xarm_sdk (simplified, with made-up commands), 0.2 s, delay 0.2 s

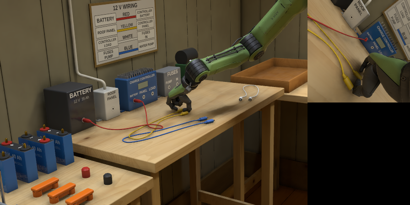R 353 -560 2, -31 -9 -95, 19 -98 3, 13, tips 17 27 106, 17 67 107, 6 44 74, -10 40 66. Base. Camera 1602 653 530, -65 -71 -27, -73 68 -6
arm.set_servo_cartesian([353.2, -560.1, 1.6, 178.3, 18.5, 10.5])
arm.set_gripper_position(116)
arm.move_thumb(17.1, 27.2, 106.2)
arm.move_index(17.4, 66.9, 107.3)
arm.move_middle(6.5, 43.7, 74.2)
arm.move_ring(-10.0, 40.3, 66.0)
base.move(0.0, 0.0, 0.0)

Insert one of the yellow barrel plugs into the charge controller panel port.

arm.set_servo_cartesian([358.8, -559.4, -3.3, 179.1, 18.0, 10.7])
arm.move_thumb(17.3, 27.5, 106.5)
arm.move_index(17.3, 66.2, 107.1)
arm.move_middle(6.5, 43.7, 74.4)
arm.move_ring(-10.1, 40.6, 65.8)
base.move(0.1, 0.0, 0.0)
